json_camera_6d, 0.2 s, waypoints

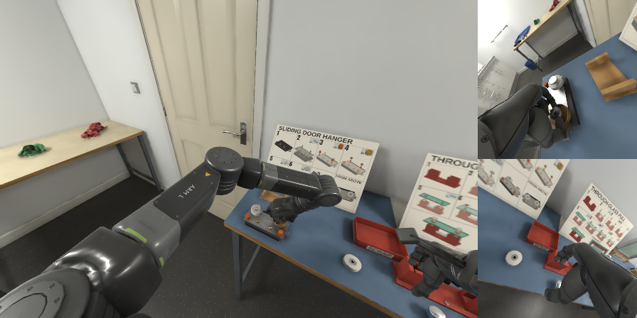R 412 270 381, 1 84 55, 68 -40 61, 59, tips 15 10 124, 23 84 125, 6 84 125, -10 40 67, -22 39 60. L 155 228 623, 1 83 56, 95 16 -26, 11, tips 18 -29 106, 17 -64 108, 6 -45 63, -10 -43 56, -22 -41 51. Base. Camera 576, -1 -84 -55
{"right": {"position": [0.412, 0.270, 0.381], "rotation": [-0.734, -0.366, 0.572, 0.679, -0.405, 0.612], "gripper": 0.059, "thumb": [0.015, 0.010, 0.124], "index": [0.023, 0.084, 0.125], "middle": [0.006, 0.084, 0.125], "ring": [-0.010, 0.040, 0.067], "little": [-0.022, 0.039, 0.060]}, "left": {"position": [0.155, 0.228, 0.623], "rotation": [0.309, -0.531, 0.789, 0.951, 0.163, -0.262], "gripper": 0.011, "thumb": [0.018, -0.029, 0.106], "index": [0.017, -0.064, 0.108], "middle": [0.006, -0.045, 0.063], "ring": [-0.010, -0.043, 0.056], "little": [-0.022, -0.041, 0.051]}, "base": [0.000, 0.000, 0.000]}

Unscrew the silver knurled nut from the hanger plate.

{"right": {"position": [0.412, 0.271, 0.381], "rotation": [-0.734, -0.366, 0.572, 0.679, -0.404, 0.613], "gripper": 0.060, "thumb": [0.015, 0.009, 0.124], "index": [0.023, 0.084, 0.125], "middle": [0.006, 0.084, 0.125], "ring": [-0.010, 0.040, 0.067], "little": [-0.021, 0.039, 0.059]}, "left": {"position": [0.155, 0.228, 0.623], "rotation": [0.321, -0.529, 0.786, 0.947, 0.171, -0.272], "gripper": 0.008, "thumb": [0.018, -0.029, 0.106], "index": [0.018, -0.063, 0.108], "middle": [0.006, -0.045, 0.063], "ring": [-0.011, -0.043, 0.056], "little": [-0.021, -0.041, 0.052]}, "base": [0.000, 0.000, 0.000]}
